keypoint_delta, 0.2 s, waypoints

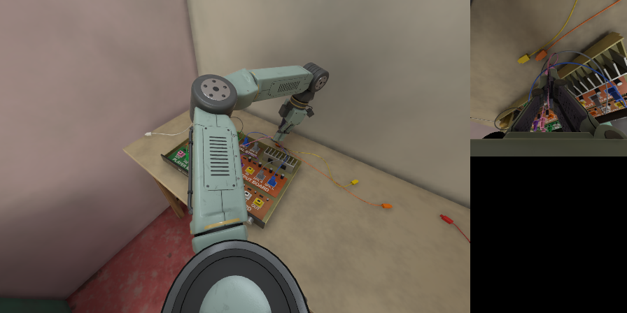R 180 471 532, -26 96 -4, 18 0 -98, 0. Base. Camera 548, 0 75 67, 100 0 0

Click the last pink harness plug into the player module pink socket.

R502496509500500498500500498 B500500500
